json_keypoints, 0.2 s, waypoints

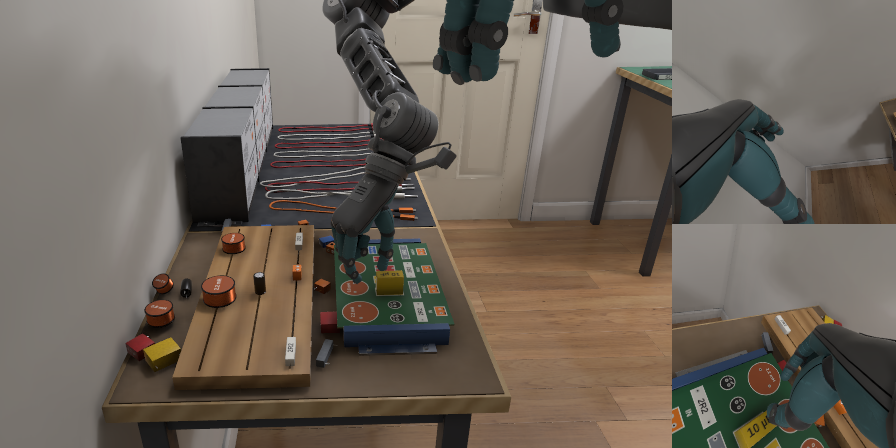R 359 -115 80, -8 8 -99, 98 18 -6, 20, tips 16 22 123, 16 70 125, 6 43 73, -10 40 65. L 449 242 459, 0 0 -100, -100 0 0, 96, tips 15 12 123, 21 -106 124, 4 -106 125, -13 -107 122. Base. Camera 702 497 514, -38 -81 -45, -90 43 -1
{"right": {"points": [368.0, -125.4, 199.1, 339.3, -119.0, 81.1, 378.1, -111.8, 78.6], "thumb": [15.5, 22.2, 123.5], "index": [15.6, 70.2, 124.6], "middle": [6.3, 43.3, 73.0], "ring": [-10.1, 40.1, 64.8]}, "left": {"points": [448.5, 242.4, 579.0, 390.5, 242.4, 459.0, 506.5, 242.4, 459.0], "thumb": [15.1, 12.0, 123.1], "index": [21.1, -105.7, 124.2], "middle": [4.0, -106.2, 125.3], "ring": [-12.5, -106.9, 121.5]}, "base": [0.0, 0.0, 0.000]}

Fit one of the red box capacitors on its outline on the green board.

{"right": {"points": [383.8, -127.0, 198.5, 349.8, -122.9, 81.2, 392.6, -106.8, 78.3], "thumb": [15.2, 18.5, 124.7], "index": [15.1, 75.4, 125.7], "middle": [6.3, 43.4, 74.5], "ring": [-10.1, 40.0, 65.4]}, "left": {"points": [448.7, 242.5, 579.3, 390.7, 242.5, 459.3, 506.7, 242.5, 459.3]}, "base": [0.1, 0.1, 0.000]}
